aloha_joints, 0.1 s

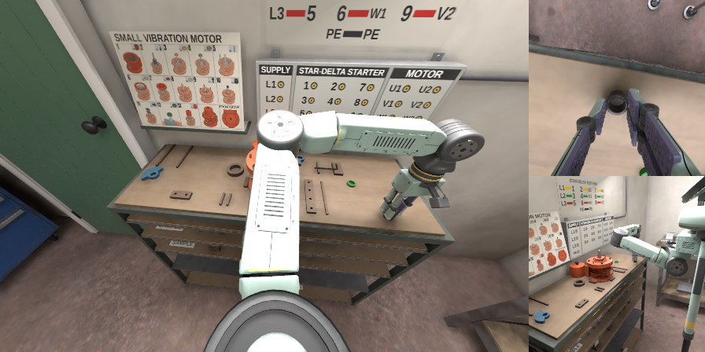R joints -11 108 88 99 72 89 80, 615 -328 51, 0 0 -100, -21 98 0, 27. Torso joints 621. Base. Head 9 43. Camera 238 13 495, 72 11 -68, 15 -99 0
[-0.195, 1.891, 1.541, 1.726, 1.249, 1.545, 1.394, 0.22, 0.621, 0.000, 0.000, 0.000, 0.153, 0.754]

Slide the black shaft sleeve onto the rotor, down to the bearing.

[-0.198, 1.901, 1.528, 1.721, 1.237, 1.558, 1.398, 0.15, 0.621, 0.000, 0.000, 0.000, 0.152, 0.754]
